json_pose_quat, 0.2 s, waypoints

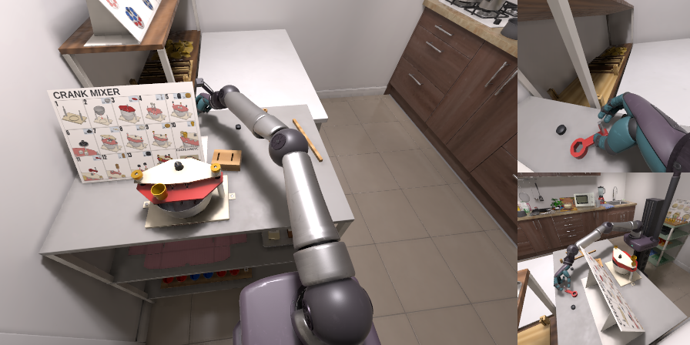R 830 331 46, -4 72 -69, 100 5 0, 28, tips 15 25 124, 24 68 125, 6 68 125, -10 40 66, -22 39 59. Base. Camera 19 146 634, 62 -7 -78, -11 -99 0
{"arm": {"position": [0.830, 0.331, 0.046], "rotation": [0.284, -0.636, -0.665, -0.269], "gripper": 0.028, "thumb": [0.015, 0.025, 0.124], "index": [0.024, 0.068, 0.125], "middle": [0.006, 0.068, 0.125], "ring": [-0.010, 0.040, 0.066], "little": [-0.022, 0.039, 0.059]}, "base": [0.000, 0.000, 0.000]}

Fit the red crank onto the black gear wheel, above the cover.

{"arm": {"position": [0.830, 0.331, 0.040], "rotation": [0.283, -0.636, -0.665, -0.269], "thumb": [0.015, 0.024, 0.124], "index": [0.024, 0.069, 0.125], "ring": [-0.010, 0.040, 0.065], "little": [-0.021, 0.039, 0.059]}}
